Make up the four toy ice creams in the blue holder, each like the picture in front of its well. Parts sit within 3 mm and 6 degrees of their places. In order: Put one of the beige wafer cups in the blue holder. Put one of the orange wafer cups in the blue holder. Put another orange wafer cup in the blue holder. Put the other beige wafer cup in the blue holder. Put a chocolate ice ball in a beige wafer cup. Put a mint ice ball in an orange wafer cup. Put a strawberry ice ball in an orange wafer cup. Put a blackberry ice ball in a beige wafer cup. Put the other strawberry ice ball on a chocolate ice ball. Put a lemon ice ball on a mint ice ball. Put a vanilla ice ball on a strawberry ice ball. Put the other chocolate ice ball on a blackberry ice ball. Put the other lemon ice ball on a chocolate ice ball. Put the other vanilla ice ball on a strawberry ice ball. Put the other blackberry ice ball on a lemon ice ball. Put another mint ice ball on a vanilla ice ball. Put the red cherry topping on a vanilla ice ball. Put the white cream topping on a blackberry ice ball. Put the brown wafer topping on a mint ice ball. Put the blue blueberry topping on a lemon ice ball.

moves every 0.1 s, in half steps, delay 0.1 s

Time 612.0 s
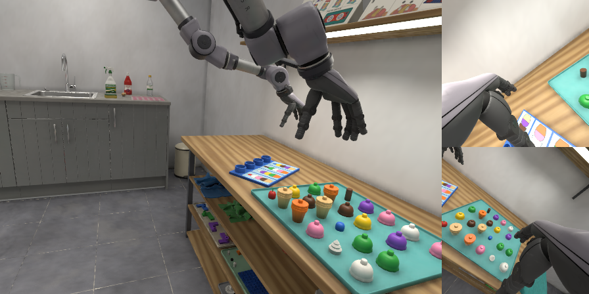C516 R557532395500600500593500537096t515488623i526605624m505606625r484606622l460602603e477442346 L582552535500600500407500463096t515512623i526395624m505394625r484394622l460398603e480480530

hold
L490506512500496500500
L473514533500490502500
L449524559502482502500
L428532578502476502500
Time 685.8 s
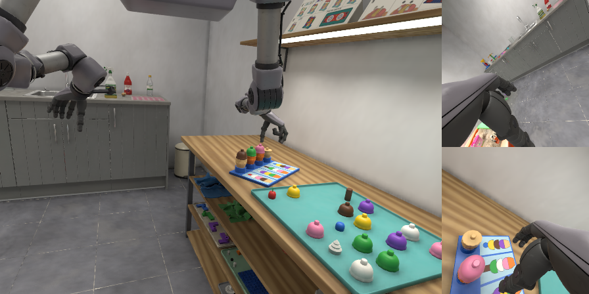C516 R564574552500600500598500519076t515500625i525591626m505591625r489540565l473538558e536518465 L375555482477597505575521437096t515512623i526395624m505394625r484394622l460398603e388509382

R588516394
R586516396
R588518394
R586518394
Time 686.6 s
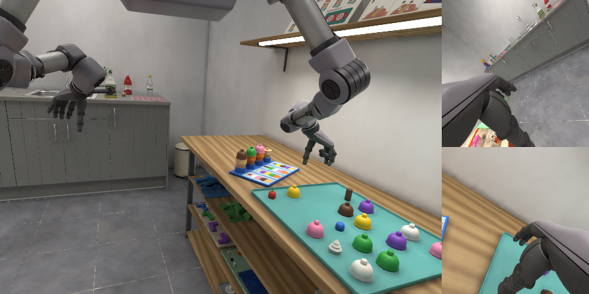C516 R604583503500600500598500519084t515497625i525596626m505596625r489540566l473538559e576503424 L375555482477597505575520437096t515512623i526395624m505394625r484394622l460398603e388509382

R586526396
R584526395
R580524399
R570524413
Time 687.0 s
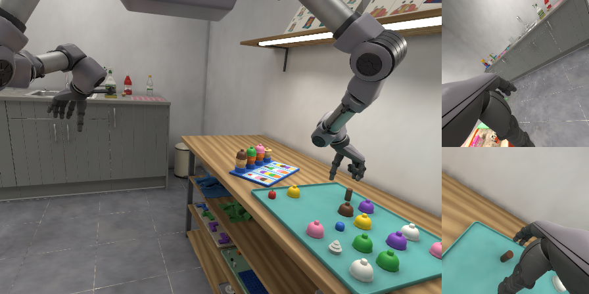C516 R622588480500600500598500519084t515497625i525596626m505596625r489540566l473538559e588488414 L375555481477597505575520437096t515512623i526395624m505394625r484394622l460398603e388509382

R557522430
R544518446
R527512465
R515508479
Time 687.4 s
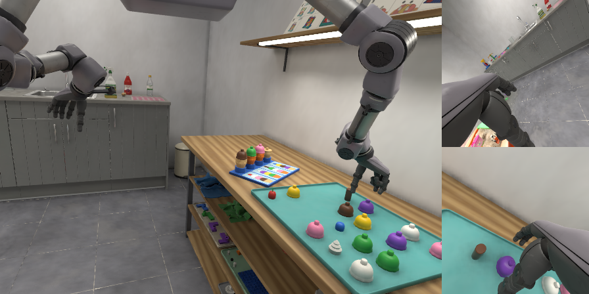C516 R634592466500600500598500519084t515497625i525596626m505596625r489540566l473538559e590484410 L375555482477597505575521437096t515512623i526395624m505394625r484394622l460398603e388509382

R509506490
R503502495
hold
R500500500
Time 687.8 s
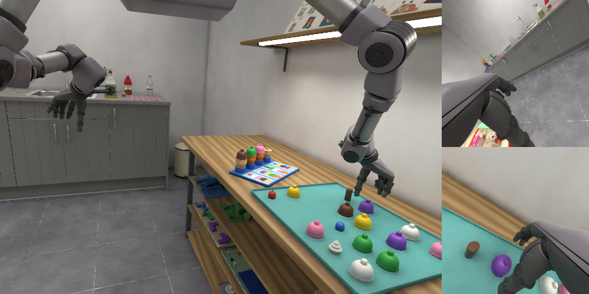C516 R635593464500600500598500519084t515497625i525596626m505596625r489540566l473538559e590484409 L375555482477597505575521437096t515512623i526395624m505394625r484394622l460398603e388509382

hold
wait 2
R502524500m500498500
R502548502t500504500i500496500m500495500
R496556503t500507500i499493500m500491500
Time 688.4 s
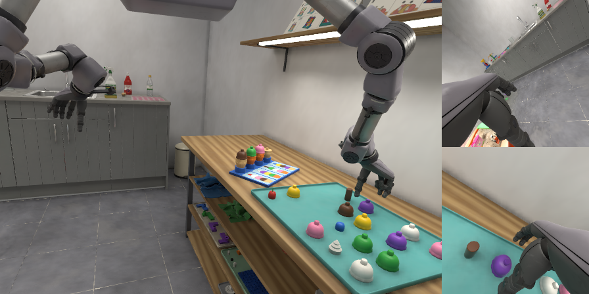C516 R636594464500600500598500519084t515497625i525596626m505596625r489540566l473538559e588486410 L376555482477597505575521437096t515512623i526395624m505394625r484394622l460398603e388509382

R498546500t500510500i499490500m500490500
R500532500t500510500i499490500m500489500
R500518500t500509500i499490500m500489500
R500508500t500509500i499490500m500489500
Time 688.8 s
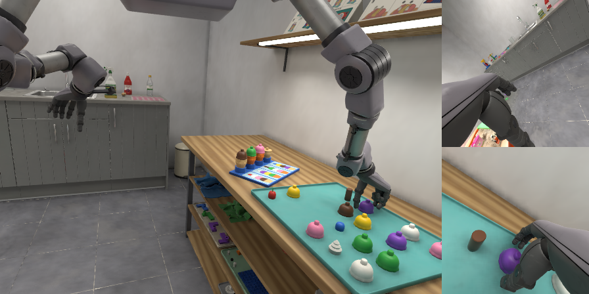C516 R635605464500600500598500519063t515507625i524585626m505584625r489540566l473538559e580497414 L375555482477597505575521437096t515512623i526395624m505394625r484394622l460398603e388509382

R500504500t500509500i499490500m500490500
Rt500509500i499494500m500495500
Rt500504500m500499500
Rt500502499i500498499m500498499r500500499
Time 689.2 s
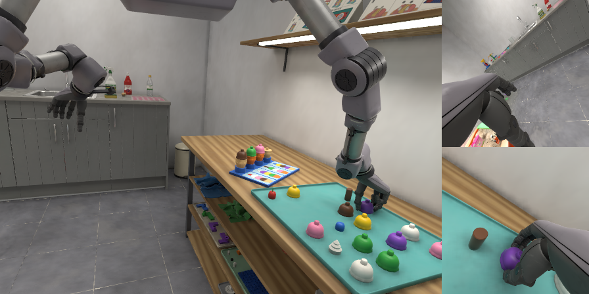C516 R635606464500600500598500519042t515516625i523574626m505573626r489540566l473538559e579498415 L375555482477597505575521437096t515512623i526395624m505394625r484394622l460398603e388509382

Ri500497499r500500497l500500498
Rt501506499i500494499m500494499
Ri500496500r500500497l500500497
R500496500m500496500r500500497
R500482502
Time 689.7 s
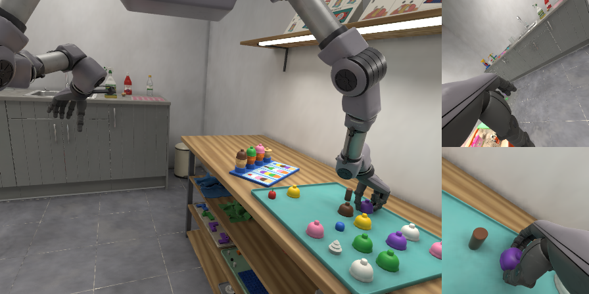C516 R636606464500600500598500519041t515515624i523572625m505572625r489540563l473538557e579498415 L375555482477597505575521437096t515512623i526395624m505394625r484394622l460398603e388509382

R499462504r500501498l500501498
R496434513500498500500
R486420525500494500500
R465430557500484500500
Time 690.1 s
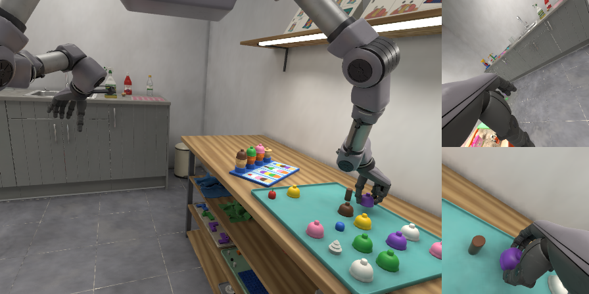C516 R635598465500600500598500519041t515516625i523572626m505572626r488541560l473539554e586490411 L375555482477597505575521437096t515512623i526395624m505394625r484394622l460398603e388509382

R446448588500476502500
R435464606500474502500
R433470611500472500500
R432476611500470500500
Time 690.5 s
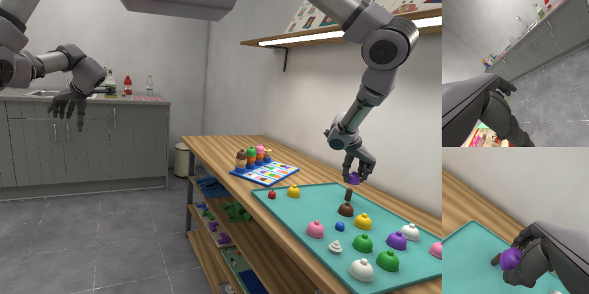C516 R625586482500600500594500534041t515516625i523572626m505572626r488541560l473539554e592482413 L375555482477597505575521437096t515512623i526395624m505394625r484394622l460398603e388509382

R433478609500470500500
R432478611500472502500
R435480608500472502500
R435482608500470500500
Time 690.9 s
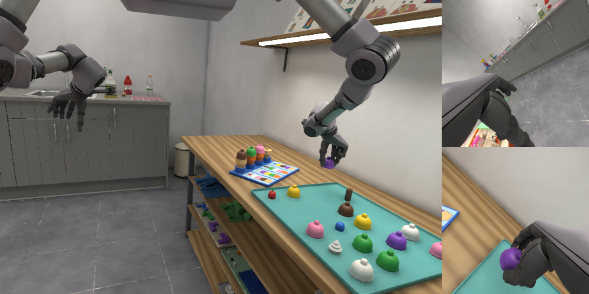C516 R610581506500600500584500554041t515516625i523572626m505572626r488541560l473539554e588492421 L375555482477597505575521437096t515512623i526395624m505394625r484394622l460398603e388509382

R433482611500472500500
R432482613502472500500t499506499
R434482611502470500500
R435486606500470500500
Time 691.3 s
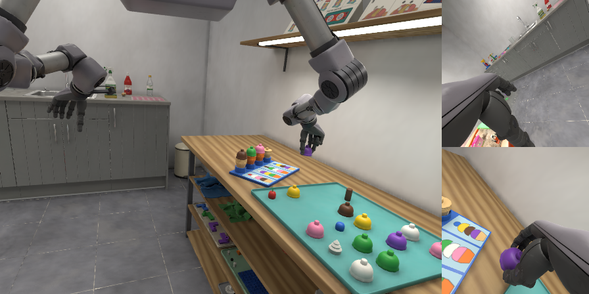C516 R596577530500600500571500570041t515516624i523572626m505572626r488541560l473539554e577505434 L375555482477597505575521437096t515512623i526395624m505394625r484394622l460398603e388509382

R433486611500472500500
R434486611500472500500
R435488608502470500500
R438492604502472500500
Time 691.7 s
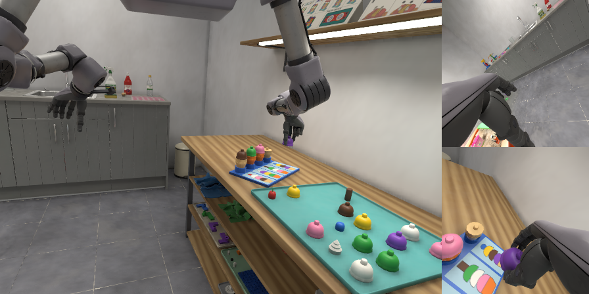C516 R581574554499600499554501584041t514516624i523572626m505572626r488541560l473539554e563513453 L375555482477597505575521437096t515512623i526395624m505394625r484394622l460398603e389509382

R441496595500476500500t502506500
R454504575500480500500
R467510554502484500500
R481512532502492500500
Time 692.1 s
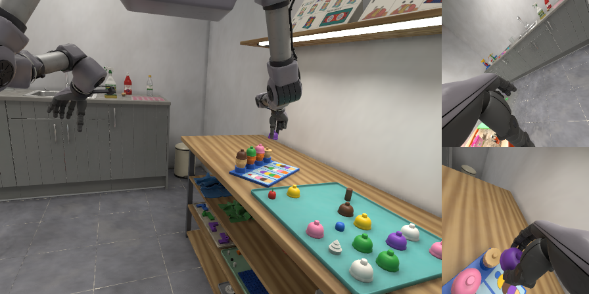C516 R569573574499600499537501593041t515515625i523572626m505572626r488541560l473539554e550513472 L375555482477597505575521437096t515512623i526395624m505394625r484394622l460398603e388509382

R490512516500496500500
R495508507
R498504502
hold
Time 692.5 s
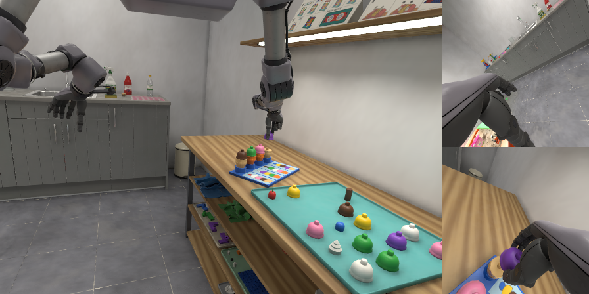C516 R566576579499600500533501594041t515515625i523572626m505572626r488541560l473539554e546511477 L375555482477597505575521437096t515512623i526395624m505394625r484394622l460398603e388509382

Rt499506499m500496498
R502500500
hold
hold
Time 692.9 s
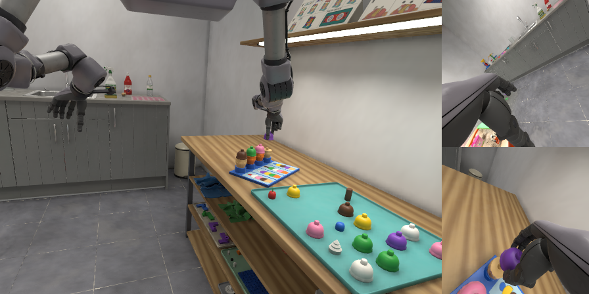C516 R566576579499600500533500594041t515515625i523572626m505571625r488541560l473539554e546511477 L375555482477597505575521437096t515512623i526395624m505394625r484394622l460398603e388509382

hold
R500522502500500498500
R502542502
R500544502
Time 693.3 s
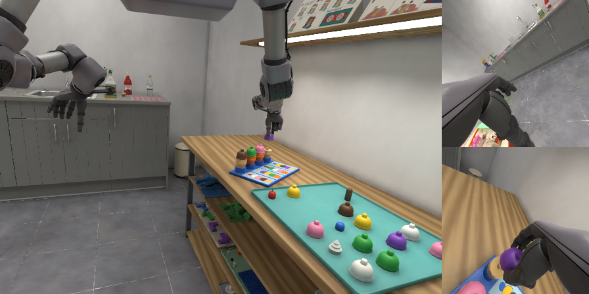C516 R566576579500600500533500594041t514515624i523571626m505571625r488541560l473539554e545511478 L375555482477597505575521437096t515512623i526395624m505394625r484394622l460398603e388509382

R500538502
R500528500
R500520500
R500516500
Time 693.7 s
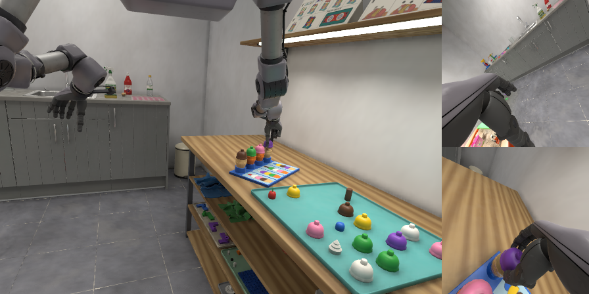C516 R566586580500600500533500594041t514515624i523571626m505571625r488541560l473539554e543510482 L375555482477597505575521437096t515512623i526395624m505394625r484394622l460398603e388509382

R500514500
R500510500
R500508500t501506499
hold
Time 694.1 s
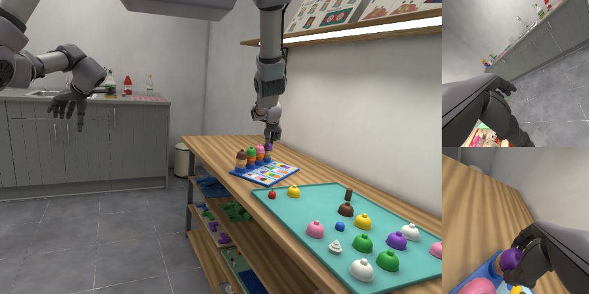C516 R566589580500600500533500594041t514515624i523571626m505571625r488541560l473539554e541509484 L375555482477597505575521437096t515512623i526395624m505394625r484394622l460398603e388509382

hold
hold
R500502500t500503500i500499500m500498500
Rt499500500i500499500m500500501
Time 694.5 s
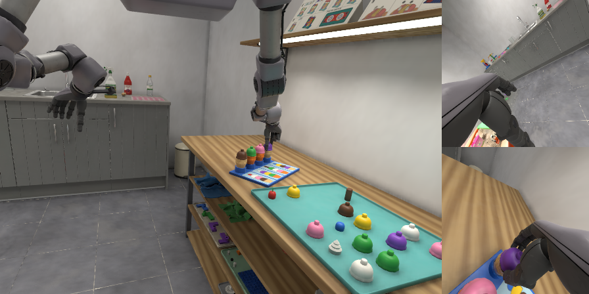C516 R566589580500600500533500594041t515515624i523571626m505571625r488541560l473539554e541509484 L375555482477597505575521437096t515512623i526395624m505394625r484394622l460398603e388509382

R500504500t500499500i500501500m500501500
hold
R500498498t500499500i500502500m500501499
R500490498t500499500i500502500m500502500
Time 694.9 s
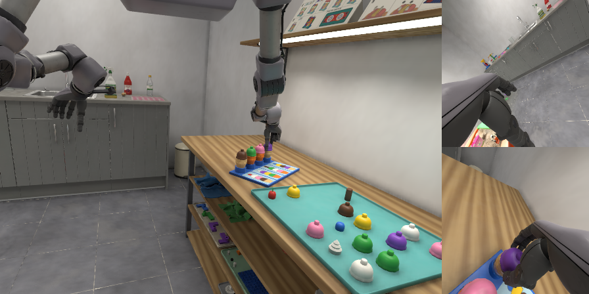C516 R566590580500600500533500594044t514513624i523572626m505572625r488541560l473539554e541509485 L375555482477597505575521437096t515512623i526395624m505394625r484394622l460398603e388509382

R500476500t500496500i500505500m500505500
R502462500t500493500i501511500m500510500r500499503l500499503
R501442496500502500500t500491500i501513499m500512500r500499504l500499504
R503430481500506500500t501490500i501512499m500513500r500499505l500499504
